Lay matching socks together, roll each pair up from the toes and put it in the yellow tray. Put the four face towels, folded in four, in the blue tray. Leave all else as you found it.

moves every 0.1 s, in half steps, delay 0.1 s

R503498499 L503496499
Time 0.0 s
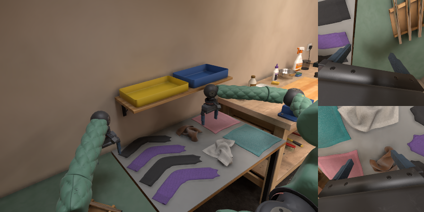C526 R575679551500600500418500443110e700638539 L427668457500600500418500443110e438628332

R513482488504502502500
R532458470507504505500
R543442457508506507500
R547438454510506506500
R546438456510506506500
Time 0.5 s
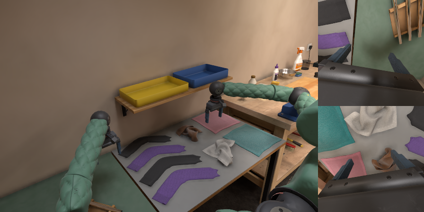C526 R581670545497600505416500446110e707636537 L427667457500600500418500443110e438628332

R546440456509506506500
R545442458509506506500e538480487
R544438455510504506500e536478486
R542430461510506506500e531474487
R536416469512508507500
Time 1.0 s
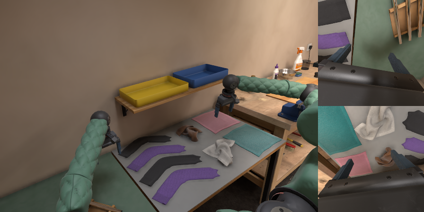C526 R592655533491598515414500450110e719630533 L427668457500600500418500443110e438628332

R531402476515510506500
R531402478515510506500
R530402480515510506500
R530404480515510506500e506462491
R531404478515510506500e504460491
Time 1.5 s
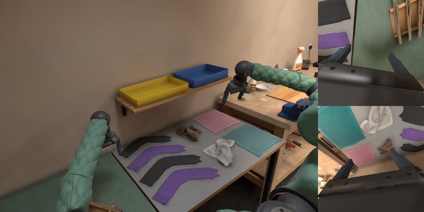C526 R600630527488595529409501458110e724621529 L427668457500600500418500443110e438628332

R532402479515510506500e501464492
R532402479515510506500e499466493
R530402480515510506500e497462492
R531402478517510507500e495460491
R531402478517510507500e495460491
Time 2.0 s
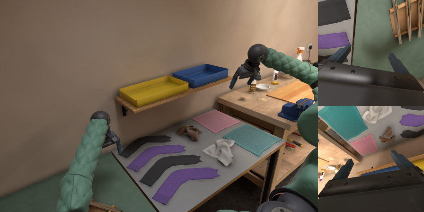C526 R608605522486589543406501467110e726610526 L427668457500600500418500443110e438628332

R532402479517510507500e494458489
R532404479515510506500e498452484
R525426482511508505500e500458485
R513462490
hold
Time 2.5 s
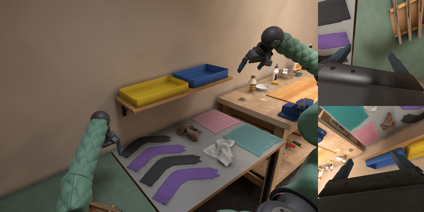C526 R615582517485582555403500474110e728598522 L427667457500600500418500443110e438628332

hold
hold
hold
hold
R506496496
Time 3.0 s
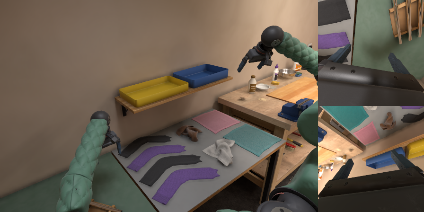C526 R615583517485582555403500474110e728597521 L427668457500600500418500443110e438628332

R506496496
hold
hold
R483534495494502500496e500486494 L503500499
R463568491488504497491e502468486 L504504502500498500497
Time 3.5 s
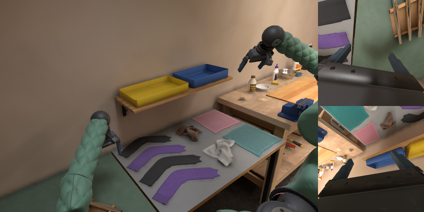C526 R615583517485582555403500475110e728597521 L427668457500600500418500443110e438628332

R455584488484506496500e494464487 L504506502
R453584487482506497496e480482502 L502506501500498500500
R454584490482504497500e465502518 L503504499
R454586490484504498496 L504504502500498500497
R455586488484506498500 L504504502
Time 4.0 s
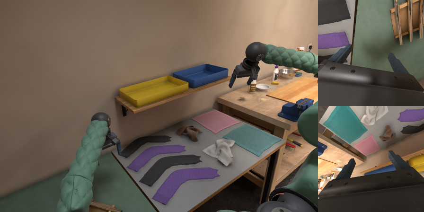C526 R602606514491590543402500479093e725591520 L428670458500600500419500442104e438629332

R457582489484506498496 L504504500499498502500
R455584488482504497500e450520527 L504504500
R455582488482504497495 L504504500502498501500
R455582488483504500500 L504504500502496501500
R454582490483506500496 L502504501500496500496
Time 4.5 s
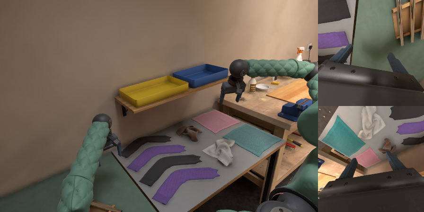C526 R589628511495596529401500484084e714596526 L428672458500600500420500440104e438630333

R454582490484506498500 L504506502
R454580490484504498495e443528524 L505508504500498500489
R454578496487504499500e446528521 L509516510500496500500
R452572506491504501495e444532520 L513526516500494500494
R450572512494504500500e442536522 L515532521500492500500
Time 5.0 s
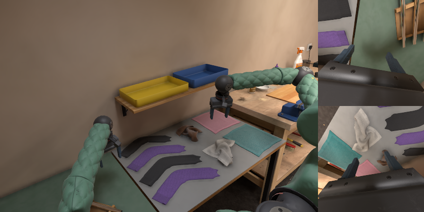C526 R576650510498599516401500489070e701603533 L429676460500600500422500438087e438631334

R448572511492504499495e438536520 L516534524500490500493
R446572510491504501500e439538518 L516534524500490500500
R448572511493504501495e441540517 L515534521502492501493
R448572511493504501500e442540515 L515532521502492501500
R448570511493504501495 L517532522500492500494
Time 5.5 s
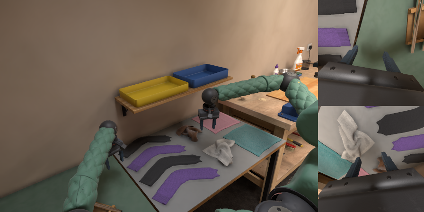C526 R561670513500600508400500493060e686611537 L432686466500600500427500431074e437633339

R448572511493502501500 L516532524499492502500
R448572511494502500495 L514534523499492502493
R448572511494504500500 L515534521500490500500
R446566510493504501497e439542506 L518532525500490500493
R440554519495504502500e432536503 L531526541502490501500e506510554
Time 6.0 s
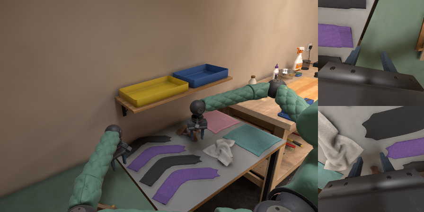C526 R547690517500600502400501496047e672621540 L435696472500600500433500425053e437637345

R435536528499504502496e429528499 L545518555502490501494e506506569
R431528532e424526497 L553514565500488500500e512508583
R431526532500502500497e422526494 L553514565500488500493e514512583
R428526533500504500500e421526492 L555514568502488501500e516514584
R434524529e427526490 L551514562502490501500e513514579
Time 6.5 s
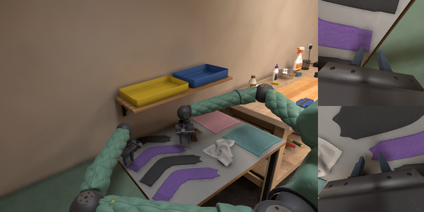C526 R528700525501600499400501499040e655628540 L447702488500600500441500419041e439638359

R460514518501502503500 L534508538500494500500
R487502506
L503494499
hold
hold
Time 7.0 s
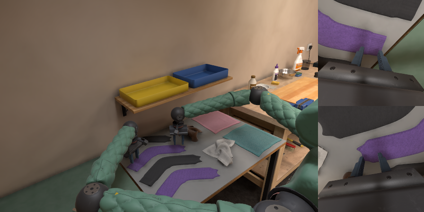C526 R521703528500600500400500501040e647630538 L452704494500600500445500417041e441639368

hold
R501498503
R501498503 L504496500
L504494500
hold
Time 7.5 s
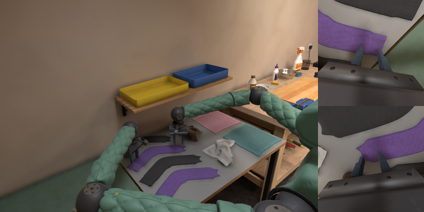C526 R521704528500600500400500501040e647630539 L452704495500600500444500417041e441639368

hold
R502496501
R502502501 L503502499
R503516499 L504516500
R503528497 L504526500
R503530499 L504530500
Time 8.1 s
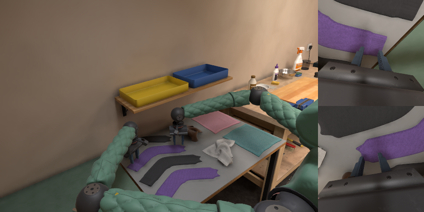C526 R521705528500600500400500501040e646631539 L453705494500600500444500417041e441640368

R503524499 L504522500
L504510500
hold
hold
R503498499
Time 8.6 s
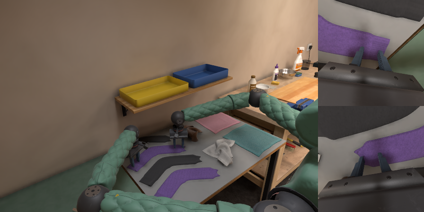C526 R521711528500600500400500501040e646634539 L453711495500600500444500417041e441642369

hold
hold
L503496499
R503496497 L503494497
hold
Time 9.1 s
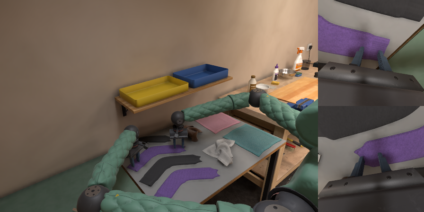C526 R521711528500600500400500501040e646634539 L453711495500600500444500417041e441642369

hold
hold
R502502501 L502502501
R502506501 L502506501
R503506499 L503504499
hold
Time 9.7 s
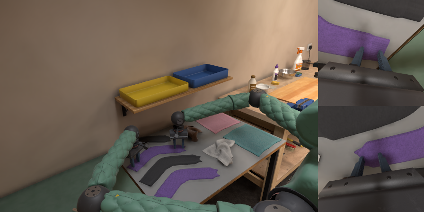C526 R521711528500600500400500501040e646635539 L453712494500600500444500417041e441643369

hold
hold
hold
R502502501 L502500501
R503504499 L502504501
R503502499
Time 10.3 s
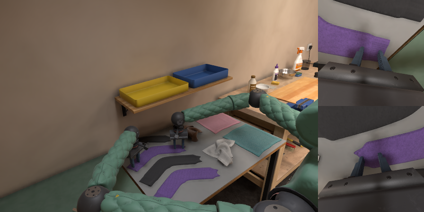C526 R521712528500600500400500501040e646635539 L453712494500600500444500417041e441643369

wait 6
R503496499
hold
hold
hold
R503500499 L503500499
R503502499 L503502499
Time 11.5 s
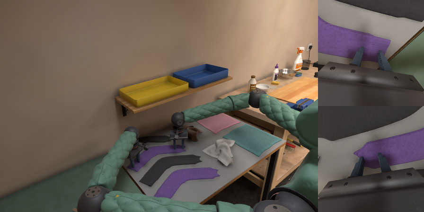C526 R521713528500600500400500501040e646635539 L453713495500600500444500417041e441643369

R503502499
L503498499
hold
hold
R502500501e488502497 L503500499
R503502499e488502497 L503502499
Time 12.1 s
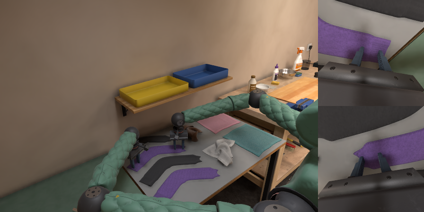C526 R521713528500600500400500501040e646636539 L453713494500600500444500417041e441644369

R503502499e484510498
hold
hold
hold
R500502500500500500496 L504502502500500500496
R498502499500500500491 L506502502500500500491
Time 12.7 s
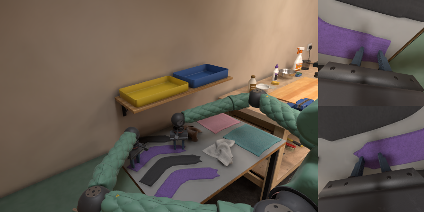C526 R521713528500600500400500501040e646635539 L453713494500600500444500417041e441643369

R498502499 L506502502
R497502501500500500497 L505502504500500500493
R496502500 L507502505
R496502498500500500496 L507502503500500500496
R496502498 L507502503
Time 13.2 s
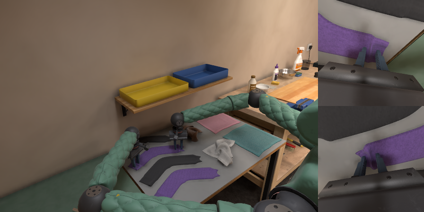C526 R520713528500600500400500500028e645635538 L454713495500600500445500417028e441643370

R498502499500500500496 L506502502500500500496
R496502498 L507502505
R498502499500500500496 L507502505500500500496
R498502499
R498502499500500500496 L506502502500500500496
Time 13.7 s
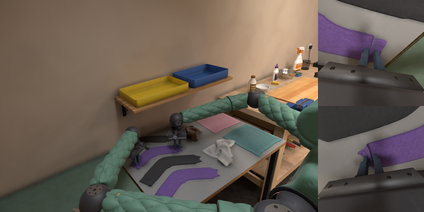C526 R519713528500600500400500500016e643635538 L454713497500600500445500417016e442644371

R496502500 L506502502
R496502500500500500497 L506502502500500500497
L505502504
R498502499 L505502504500500500497
L506502502
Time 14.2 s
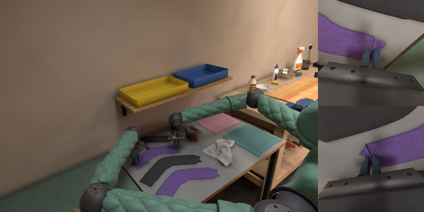C526 R517713528500600500400500500008e642635538 L455713497500600500445500417010e442644372

L504502500500500500504
R503502499500500500495 L504502500500500500495
hold
hold
hold
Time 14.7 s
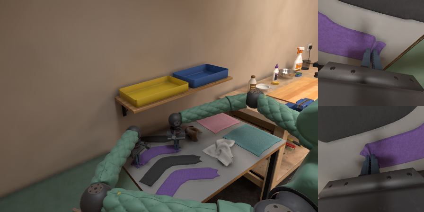C526 R517713528500600500400500500004e642635538 L455713498500600500444500417004e442644372

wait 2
R504492495 L505492493
R507482492 L508482490
R508474490 L509472489
R511470489 L511468489
R512470487 L511468489
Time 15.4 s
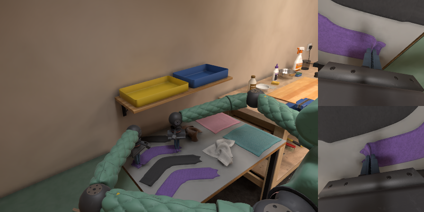C526 R518711527500600500400500500004e643634538 L456711497500600500444500417004e441643371

R511472489e492506499 L511472489e503490508
R508472490e494492498 L508474490
R507474492 L508476490
R505480493 L505482493
L503492497
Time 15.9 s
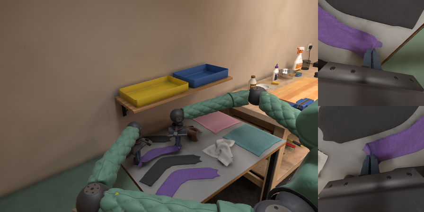C526 R520704524500600500400500500004e645630538 L458704494500600500444500417004e441639368

hold
hold
L503496499
hold
hold
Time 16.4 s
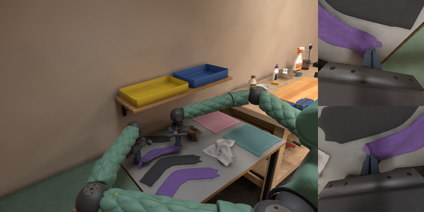C526 R520703524500600500400500500004e645630538 L458704494500600500445500417004e441639368

hold
R512492486 L512490486
R523484470 L523484470
R528480464 L528480462
R528480462 L528480462
R528482464e506494500 L528482464
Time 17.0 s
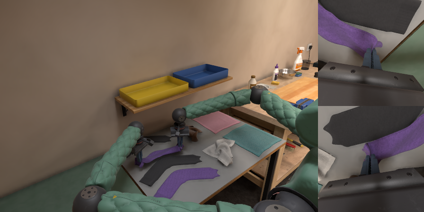C526 R523701519500600500400500500004e647629539 L462701489500600501445500417004e440638364

R527482466 L527482466e498494488
R527480466 L527478466
R528476464 L525474465
R526474463 L526474463
R526474463 L528474464
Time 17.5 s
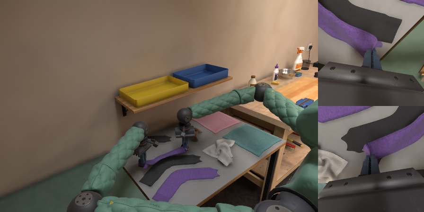C526 R530697510500600500400500500004e652625539 L468697479500600501445500417004e439636356

R528474464 L526474463
R528476464 L528476464
R527486461e504494500 L528484464
R527496461 L528494462e499498482
R528500462 L529498460
